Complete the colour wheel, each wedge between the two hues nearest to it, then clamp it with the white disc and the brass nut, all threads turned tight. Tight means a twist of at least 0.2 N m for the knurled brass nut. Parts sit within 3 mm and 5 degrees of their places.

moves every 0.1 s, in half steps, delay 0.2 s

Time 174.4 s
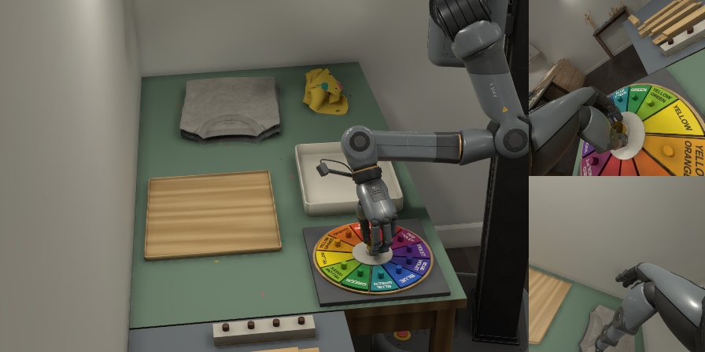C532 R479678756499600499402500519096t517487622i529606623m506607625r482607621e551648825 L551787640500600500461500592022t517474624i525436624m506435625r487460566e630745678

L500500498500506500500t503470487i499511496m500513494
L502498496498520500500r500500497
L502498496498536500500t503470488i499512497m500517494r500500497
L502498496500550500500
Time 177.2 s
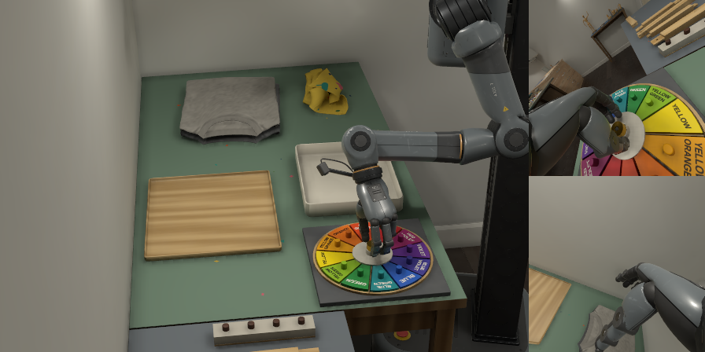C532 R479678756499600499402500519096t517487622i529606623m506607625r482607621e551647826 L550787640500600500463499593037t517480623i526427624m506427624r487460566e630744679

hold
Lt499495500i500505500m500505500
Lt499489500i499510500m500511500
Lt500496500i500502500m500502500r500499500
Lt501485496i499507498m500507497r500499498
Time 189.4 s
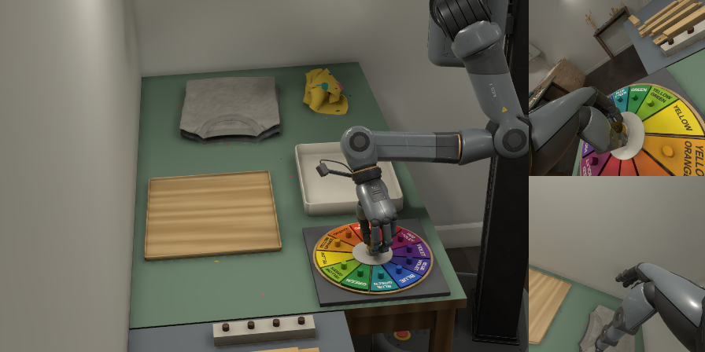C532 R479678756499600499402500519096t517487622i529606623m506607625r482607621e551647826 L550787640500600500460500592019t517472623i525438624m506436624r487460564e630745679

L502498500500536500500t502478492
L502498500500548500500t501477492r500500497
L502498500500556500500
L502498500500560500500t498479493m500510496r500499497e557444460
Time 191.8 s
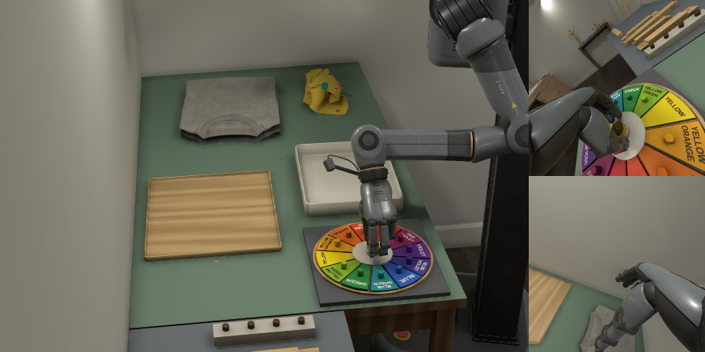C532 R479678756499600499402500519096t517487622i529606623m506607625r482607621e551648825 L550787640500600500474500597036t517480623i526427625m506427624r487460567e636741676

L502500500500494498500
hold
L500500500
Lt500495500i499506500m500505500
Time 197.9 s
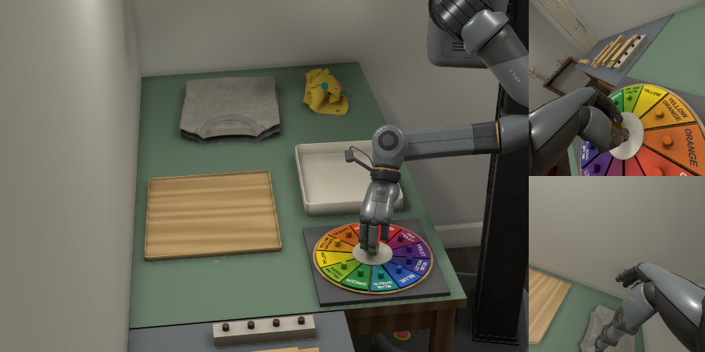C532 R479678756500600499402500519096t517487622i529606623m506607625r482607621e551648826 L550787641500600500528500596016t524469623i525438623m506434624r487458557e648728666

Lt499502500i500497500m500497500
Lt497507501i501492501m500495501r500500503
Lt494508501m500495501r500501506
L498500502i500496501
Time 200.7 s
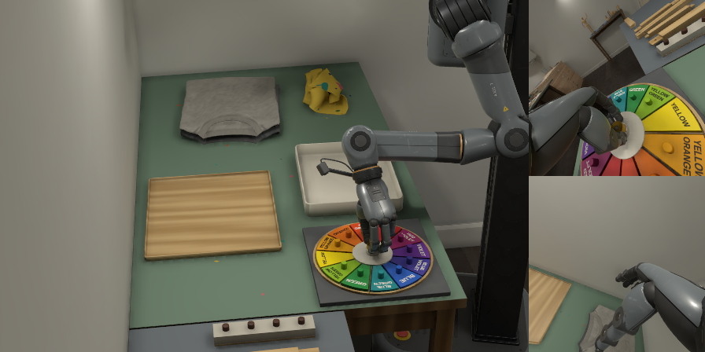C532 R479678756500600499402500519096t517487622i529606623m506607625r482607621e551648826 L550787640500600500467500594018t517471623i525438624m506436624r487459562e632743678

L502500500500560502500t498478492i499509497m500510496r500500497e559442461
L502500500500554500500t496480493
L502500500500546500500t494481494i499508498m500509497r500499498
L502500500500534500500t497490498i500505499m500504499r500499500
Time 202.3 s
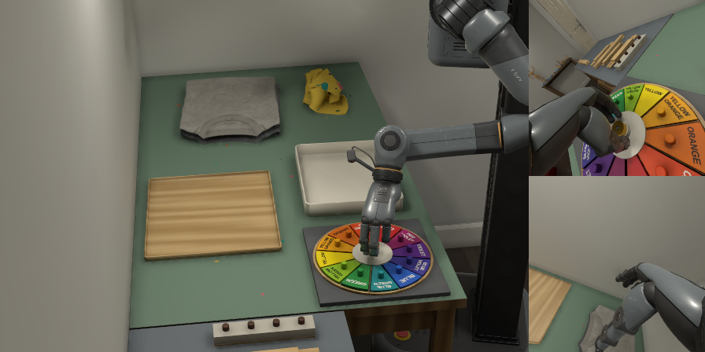C532 R479678756499600499402500519096t517487622i529606623m506607625r482607621e551647825 L551787641500600500529500596036t518479624i526427624m506427624r487460565e648727667

L498500498500428500500
L498500498500426500500
L498500500500436498500
L500500500500456498500e453530521
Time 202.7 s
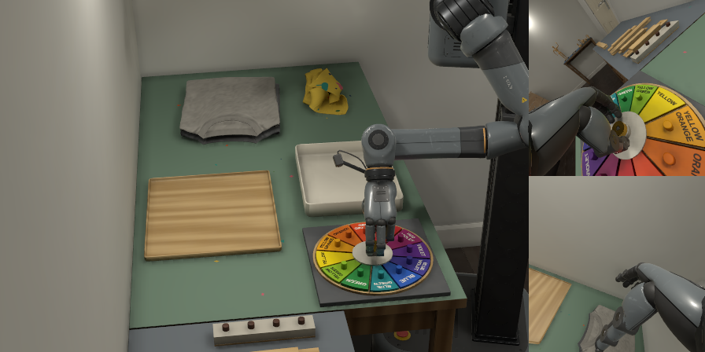C532 R479678756499600499402500519096t517487622i529606623m506607625r482607621e551648825 L551787640499600500493500600036t517479624i526427624m506427624r487460566e640737673

L500500500500480500500
hold
hold
hold
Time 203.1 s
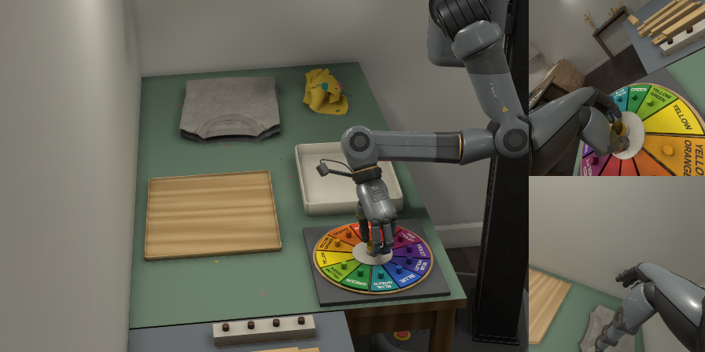C532 R479678756499600499402500519096t517487622i529606623m506607625r482607621e551647826 L551787640500600500461500592036t517479624i526427624m506427624r487460567e630744678

Lt499494500i500504500m500505500
Lt499489500i499510500m500511500
Lt500496499i500501500m500502499
Lt501486496i500505499m500506498r500500498
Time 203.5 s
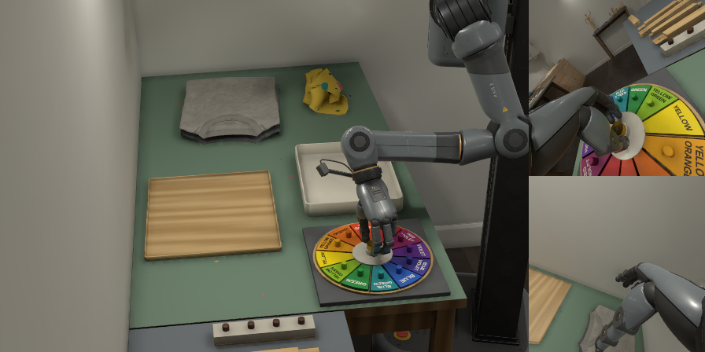C532 R479678756499600499402500519096t517487622i529606623m506607625r482607621e551647826 L551787640500600500461500592034t517478624i526428624m506428624r487460567e630744678

Lt503474491i499509497m500509496r500500497
Lt504467486i499515495m500514494r500500497
Lt504469487i499511496m500514494r500500497
Lt504468487i499512497m500516494r500500497
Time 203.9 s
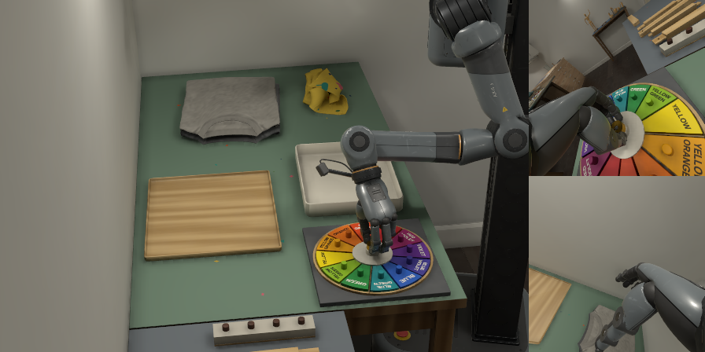C532 R479678756499600499402500519096t517487622i529606623m506607625r482607621e551648826 L550787641500600500461500592019t517471623i525436623m506434623r487460564e630745678

L502498496500506500500i499512497r500500497
L502498496500520500500r500500497
L502498498498536500500t503471488i499510497m500514494r500500497
L504498498498550500500t502474490i499508497m500513495
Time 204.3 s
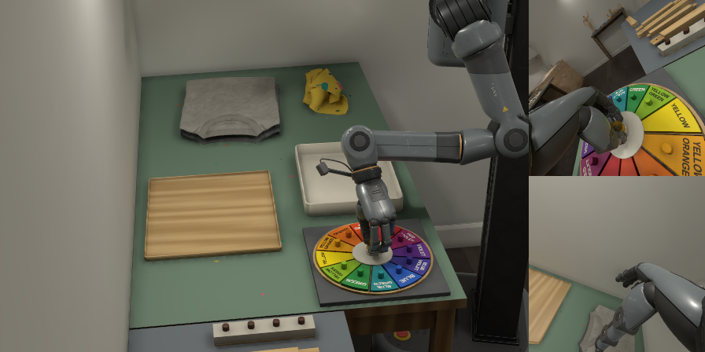C532 R479678756500600499402500519096t517487622i529606623m506607625r482607621e551647826 L550787641500600500464500593018t517470623i525437623m506434624r487460561e630744678

L504498498500556500500t500476491i500507497m500511495r500499498e557450462
L502498498500558500500t498478492i500506498m500510496
L502498498500556500500t496480493m500509497r500499499
L504498498500548500500t494480493r500499499
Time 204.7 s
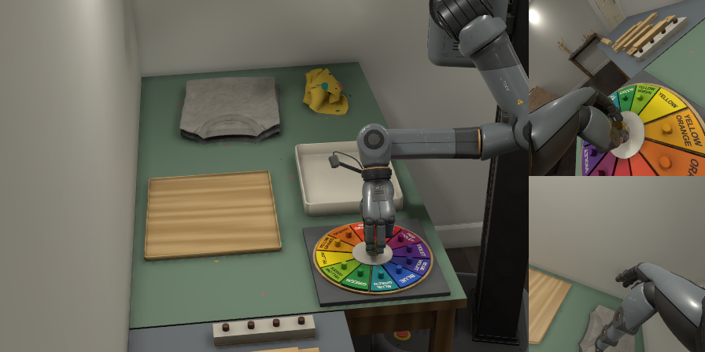C532 R479678756500600499402500519096t517487622i529606623m506607625r482607621e551647826 L550787641500600500499500600017t522470623i525436623m506436623r487459558e640737673

L506500499500532500500t496490497i500502499m500505498
L508500499500516500500t500501500i500498500m500501499r500501500
Lt500502500i500497500m500500499r500501501
Lt499503500i500497500m500499499
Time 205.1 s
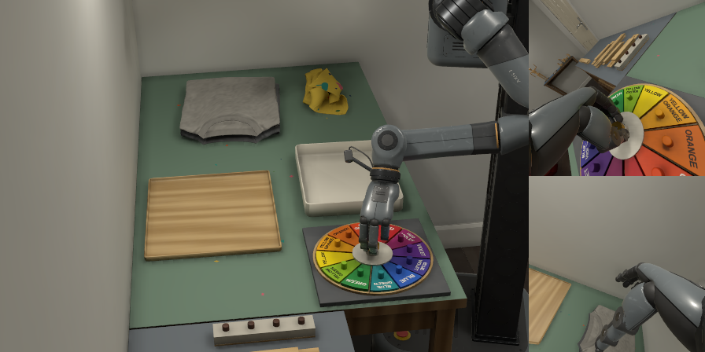C532 R479678756500600499402500519096t517487622i529606623m506607625r482607621e551647826 L550787641500600500528500596016t523469623i525438623m506434624r487458557e647728667

L502500498t499502500i500498500m500499500
Lt499502500i500497500m500498500
Lt497508500i501493501m500495501r500501503
Lt495509500m500495501r500501506
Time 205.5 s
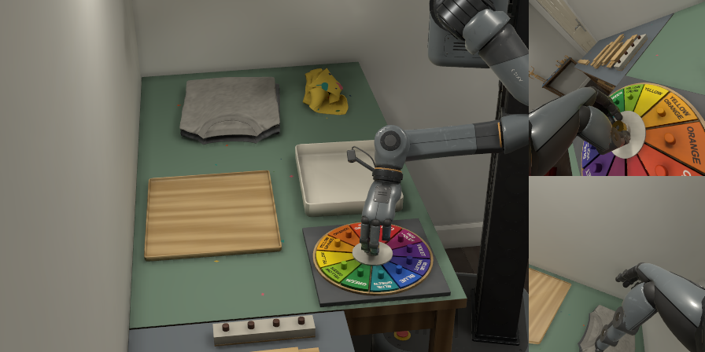C532 R479678756499600499402500519096t517487622i529606623m506607625r482607621e551647825 L551787641500600500529500596023t523473623i525434623m506433623r487459558e648727667

Lt495506500m500496501
Lr500500505
L500500500500488500500t498499500r500500504
L498500500500468500500m500499500e474532515
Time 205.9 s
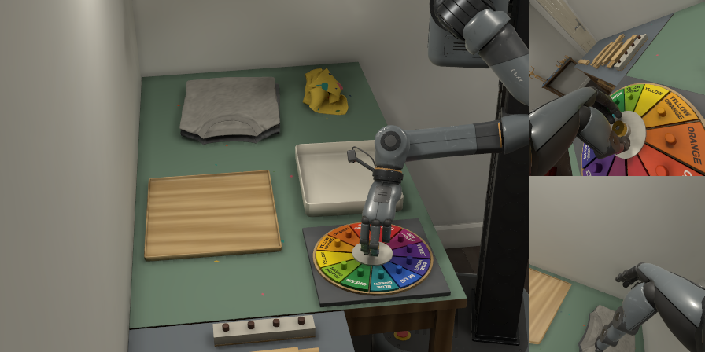C532 R479678756499600499402500519096t517487622i529606623m506607625r482607621e551647825 L551787641500600500529500596036t518481623i526427624m506428624r487460563e648727667

L498500500500446500500
L498498498500428500500
L500500498500426500500e431562542
L500500498500436498500
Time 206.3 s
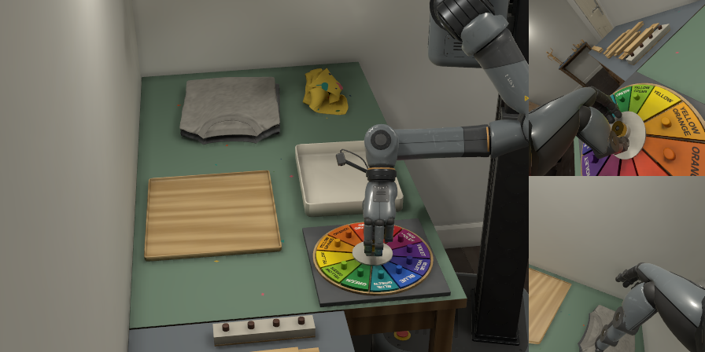C532 R479678756499600499402500519096t517487622i529606623m506607625r482607621e551647825 L551787640500600500501500600036t517480623i526427624m506427625r487460566e643734671

L500500498500456498500
L500500500500480500500
hold
hold
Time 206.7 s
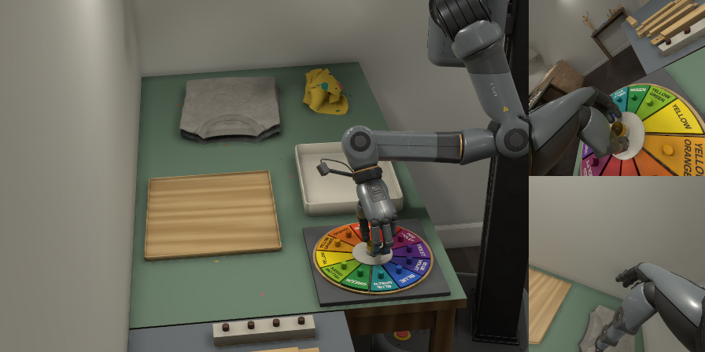C532 R479678756499600499402500519096t517487622i529606623m506607625r482607621e551647826 L551787640500600501461499592036t517480623i526427624m506427625r487460566e630744678

Lt500495500i500504500m500505500
Lt500490500i499509500m500511500
Lt500497500i500501500m500502499
Lt501487497i500505499m500505498r500499498
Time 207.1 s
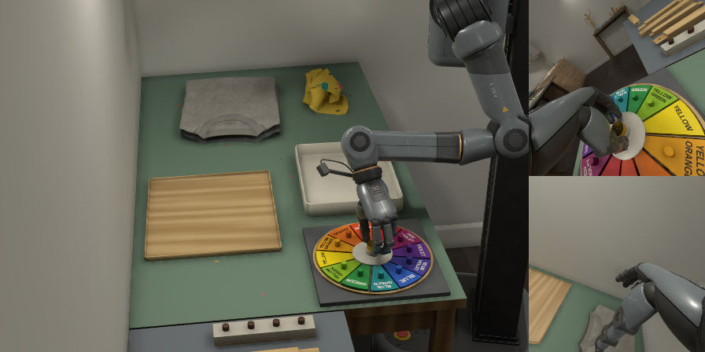C532 R479678756499600499402500519096t517487622i529606623m506607625r482607621e551647826 L551787640500600500461500592031t517477623i526429624m506429625r487460567e630745679

Lt503475492i499509497m500509495r500500497
Lt504467487i499515495m500514494r500500497
Lt503470488i499511497r500500497
Lt503469487i499513496m500516494r500500497
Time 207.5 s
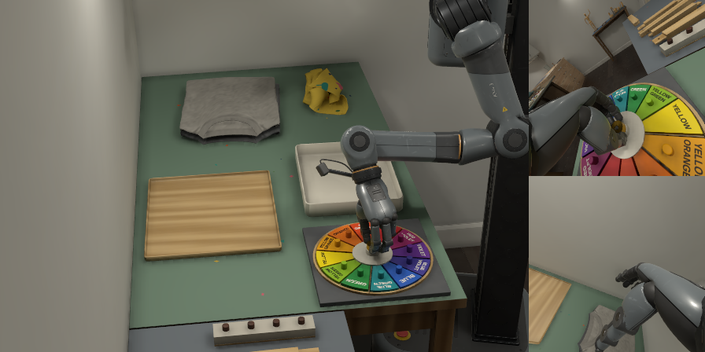C532 R479678756499600499402500519096t517487622i529606623m506607625r482607621e551647826 L550787641500600500461499592019t517471623i525436623m506434623r487460564e630745679

L502498496498506500500r500500497
L502498498498522500500t504469487r500500497
L502498498500536500500t504470488i499511497m500515494
L504498498500548500500t503472488i499509497m500514494r500499497e550462468
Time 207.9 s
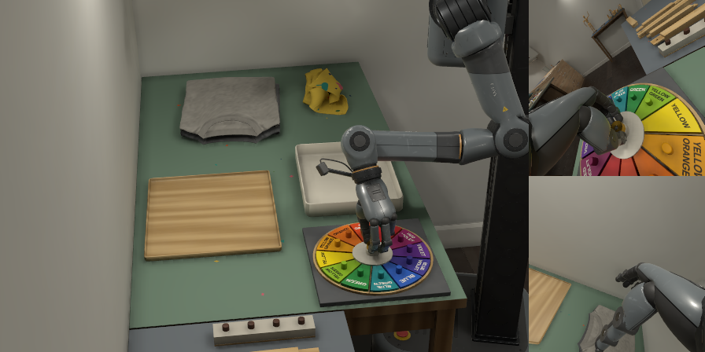C532 R479678756500600499402500519096t517487622i529606623m506607625r482607621e551647826 L550787641500600500465500593018t517470623i525437623m506435623r487460561e630744678

L502498498500556500500t501473490m500513495
L502500498500560500500t498475491m500511496
L502500500500556500500t496477492i499508498r500499499
L504500500500548500500t494478492m500510496e542446469
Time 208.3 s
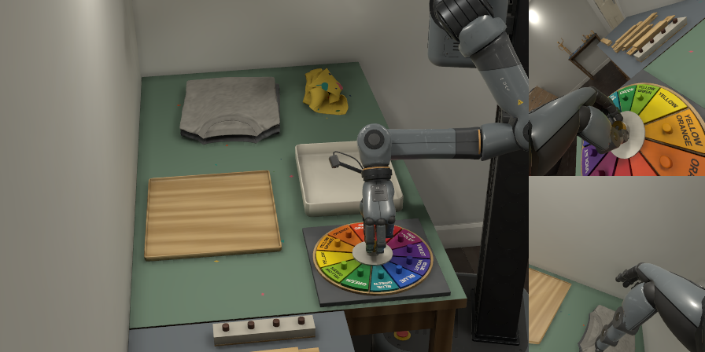C532 R479678756499600499402500519096t517487622i529606623m506607625r482607621e551648825 L551787641500600500499500600017t522470623i525437623m506436623r487459557e640737673

L504500498500532500500t496489497i500504499m500506498
L506500499500516500500t500501500i500499500m500501499r500501500
Lt500502500i500498500m500500499
Lt499503500i500497500m500499499
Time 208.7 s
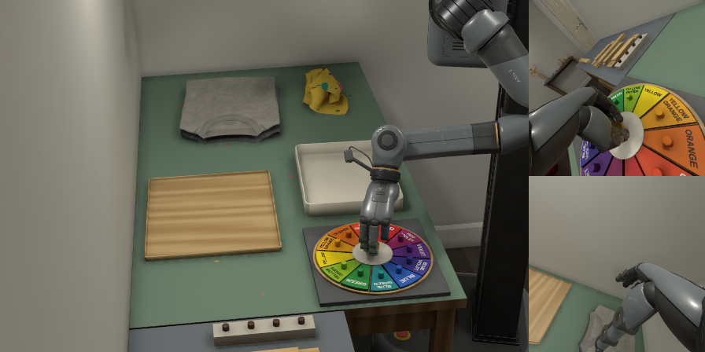C532 R479678756500600499402500519096t517487622i529606623m506607625r482607621e551647826 L550787641500600500527500596015t523468623i525438623m506435624r487458557e647728667

Lt499502500i500497500m500499500
Lt499503500i500497500m500498500
Lt497508500i501492500m500494500r500501504
Lt495508501i501493501m500495501r500501505
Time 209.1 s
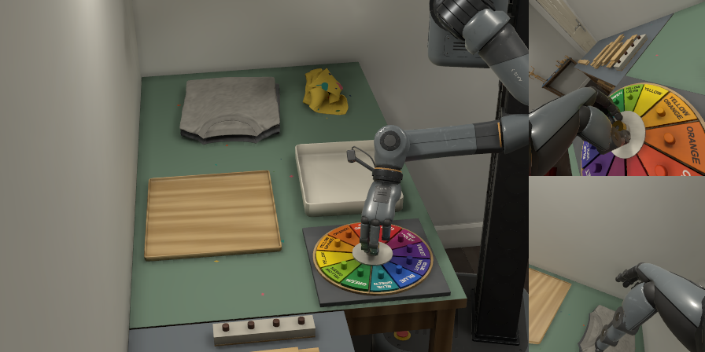C532 R479678756499600499402500519096t517487622i529606623m506607625r482607621e551647826 L551787641500600500529500596022t524472623i525434624m506433623r487459557e648727667

Lt495505501i500496501m500496501r500500507
Lt496502500r500500505
L500500500500488500500t498500500r500500504
L500498498500468500500m500499500
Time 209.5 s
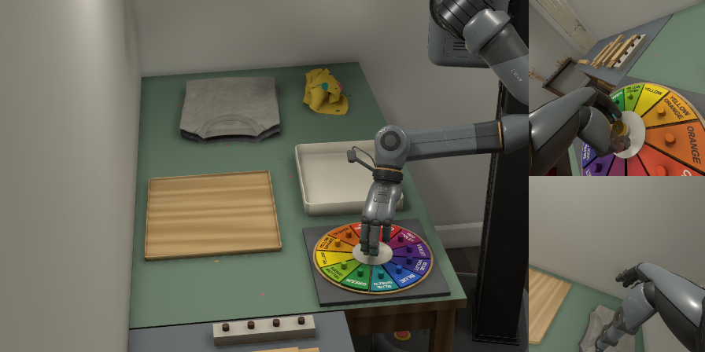C532 R479678756499600499402500519096t517487622i529606623m506607625r482607621e551647825 L551787641500600500529500596036t519480624i526427624m506428624r487460562e648727667

L498498498500446500500r500500502e456554531
L498500498500428500500i500499500
L498500498500426500500
L498500500500436498500e433550534
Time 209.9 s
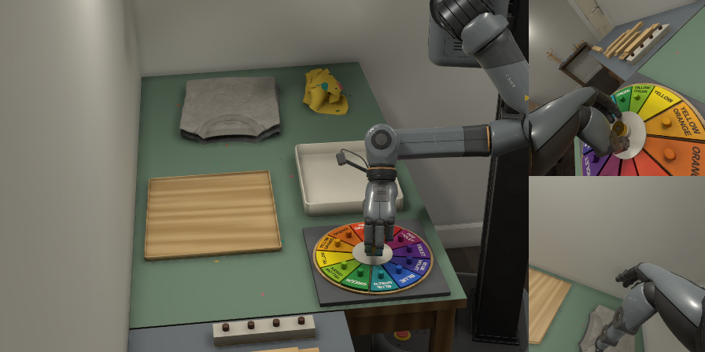C532 R479678756499600499402500519096t517487622i529606623m506607625r482607621e551647826 L551787640499600500501500600036t517480624i526427625m506427624r487460566e643733671

L500500500500456498500
hold
L502500498498494500500
hold
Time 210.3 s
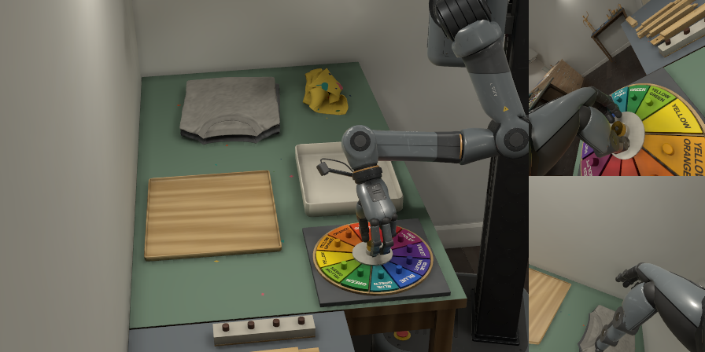C532 R479678756499600499402500519096t517487622i529606623m506607625r482607621e551647826 L551787640500600500461500592037t517480624i526426625m506427624r487460567e631744678

hold
Lt499494500i500505500m500505500
Lt499489500i499511500m500511500
Lt500495499i500502500m500502500
Lt501485496i500506498m500506498r500500498
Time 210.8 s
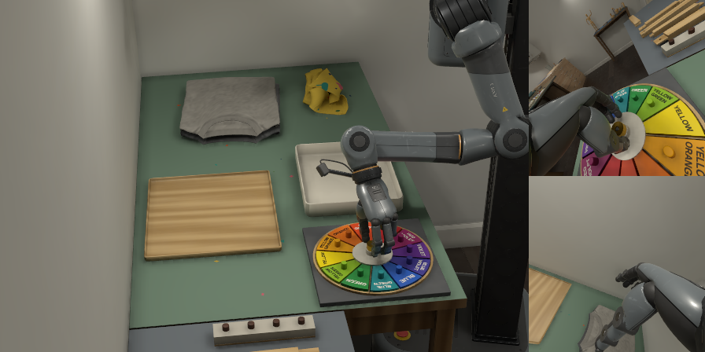C532 R479678756499600499402500519096t517487622i529606623m506607625r482607621e551647826 L551787640500600500460500592036t517480624i526427625m506427624r487460567e630744679

Lt503474490i499510496m500509495r500500497
Lt504467487i499515495m500514494r500500497
L502498498500500500500r500500497
Lt504468487i499512496m500515494r500500497
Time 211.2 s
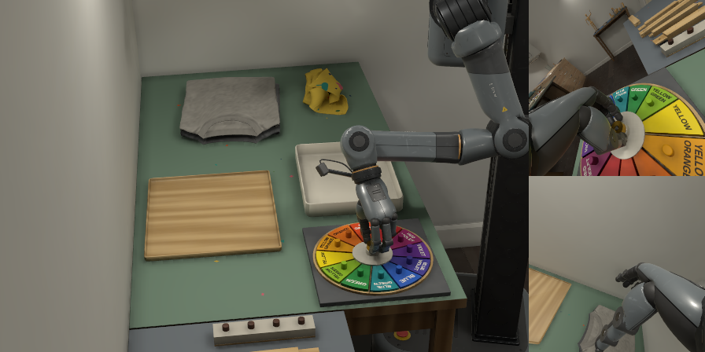C532 R479678756499600499402500519096t517487622i529606623m506607625r482607621e551647826 L550787641500600500460500592020t517471623i525436623m506434623r487460565e630745679

L502498496500508500500r500500497
L502498498500522500500t504469487r500500497
L502498498500536500500t503470488i499511497m500514495r500500497
L502498498500548500500t502472489i499510497m500513495
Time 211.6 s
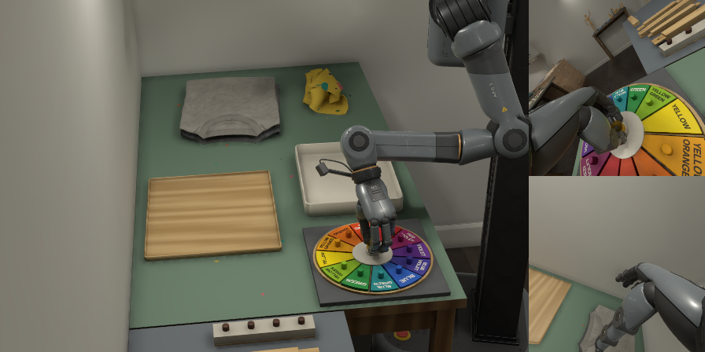C532 R479678756500600499402500519096t517487622i529606623m506607625r482607621e551647826 L550787641500600500463500593018t517470623i525437623m506434623r487460561e630744678

L502498498500556500500t501473489i499509497m500512495r500499498e557452460
L502500498500560500500t499475491m500511496
L504500498500558500500t497477491i499508498m500510496r500499499
L504498498500548500500t495478492r500499499
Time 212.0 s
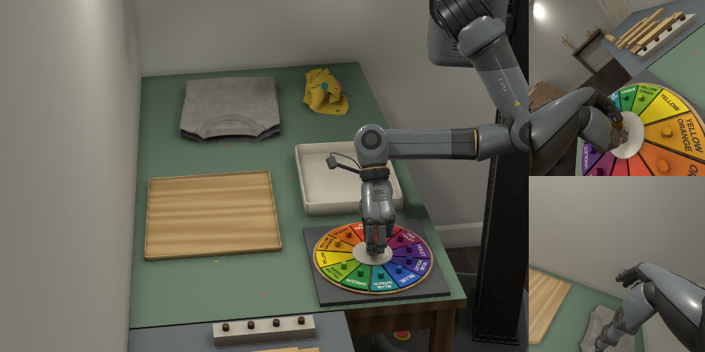C532 R479678756500600499402500519096t517487622i529606623m506607625r482607621e551647826 L550787641500600500488500599017t520470623i525437623m506435623r487460559e639737673

L506500499500532500500t497490497i500503499m500505498
Lt500501500i500498500m500501500r500501500
Lt500502500i500497500m500500499r500501501
L506500499500502500500t499503500i500497500m500499499
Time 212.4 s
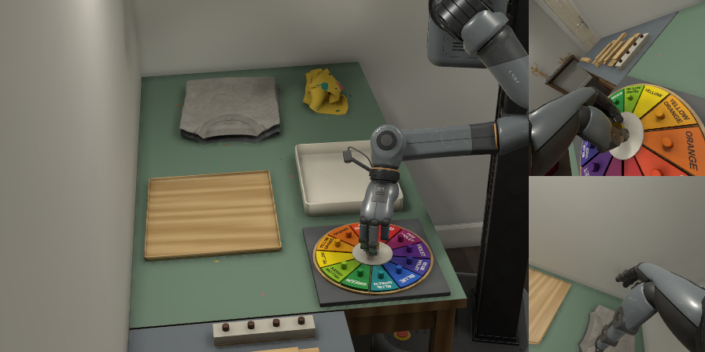C532 R478678756500600499402500519096t517487622i529606623m506607625r482607621e551648826 L550787641500600500527500596015t523468623i525439623m506435624r487458557e647728667

Lt499502500i500497500m500498500
Lt499502500i500497500m500497500
Lt496508500i501492501m500494501r500500503
Lt494509500i501492501r500501506
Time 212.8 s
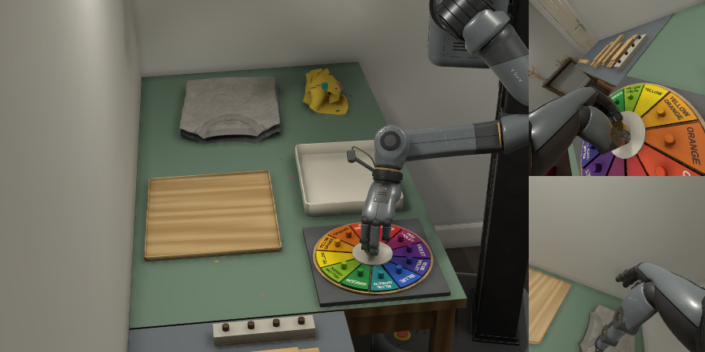C532 R479678756499600499402500519096t517487622i529606623m506607625r482607621e551648825 L551787641500600500529500596022t524472623i525434623m506433623r487459558e648727667

Lt495506501i500495501
L498500500r500500505
L498500500500488500500t499499500r500500503
L498498500500468500500t499499500m500499500e474530513
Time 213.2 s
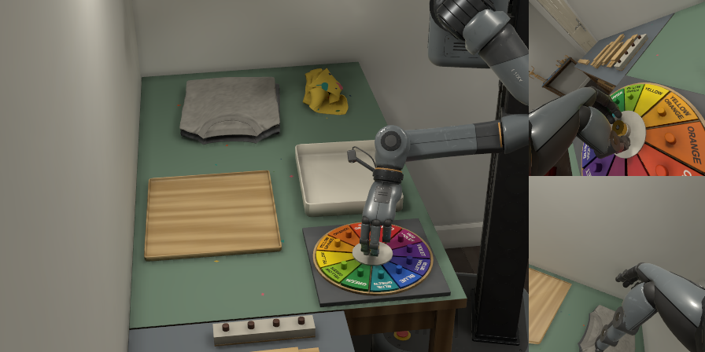C532 R479678756499600499402500519096t517487622i529606623m506607625r482607621e551648825 L551787641500600500529500596037t518480623i526427624m506428624r487460563e649727667

L498498498500446500500r500500501
L498500498500428500500r500500501
L500500498500426498500
L500500500500436498500e433550534
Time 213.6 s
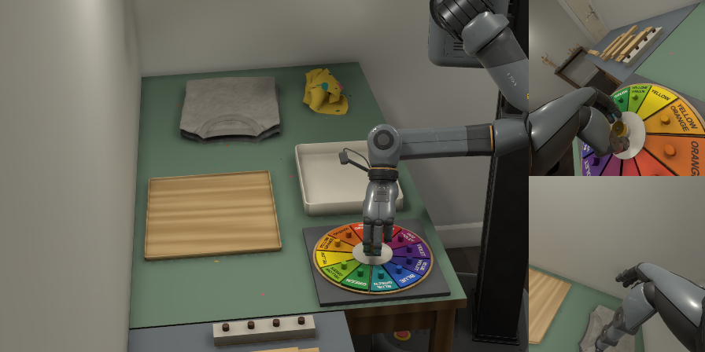C532 R479678756499600499402500519096t517487622i529606623m506607625r482607621e551647825 L551787640499600500507500600037t517480624i526427624m506427624r487460566e643733670

L500500500498456500500
L500500498498480500500
L502500498
hold
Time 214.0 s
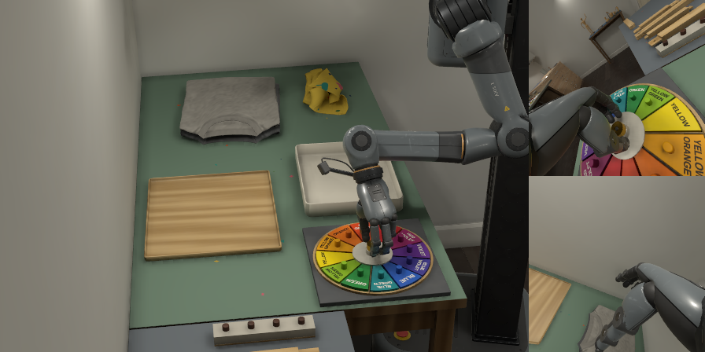C532 R479678756500600499402500519096t517487622i529606623m506607625r482607621e551648826 L550787640500600500463500593037t517480624i526427624m506427624r487460567e631744678

hold
Lt500494500i500505500m500505500
Lt500489500i499511500m500510500
Lt500495499i500502500m500501500
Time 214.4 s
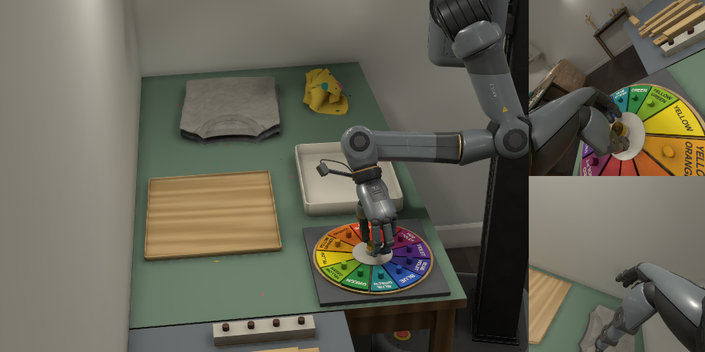C532 R479678756499600499402500519096t517487622i529606623m506607625r482607621e551648826 L551787640500600500461500592037t517480624i526427624m506427624r487460567e630745678

Lt501485496i500506498m500506498r500500498
Lt503474491i499510497m500510496r500500497
Lt504466486i499515495m500514494r500500497
Lm500513495r500500497
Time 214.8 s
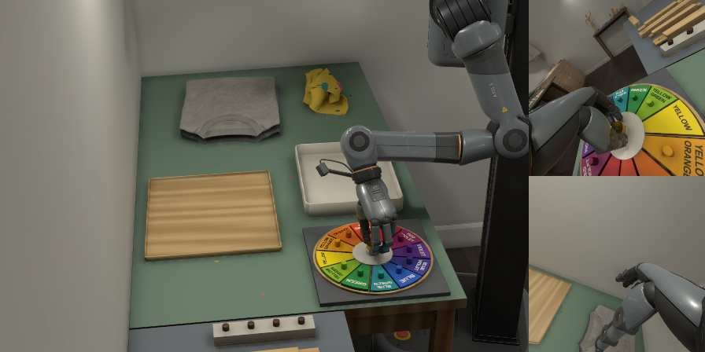C532 R479678756499600499402500519096t517487622i529606623m506607625r482607621e551648826 L550787640500600500461500592021t517472623i525435624m506434623r487460566e630745678

Lt504467486i499513496m500515494r500500497
L502498498500506500500i499512496r500500497
L504498498500520500500t504469487r500500497
L504498498500536500500t503471489i499510497m500514495r500500497
L504498498500550500500t502473489i499509497m500513495
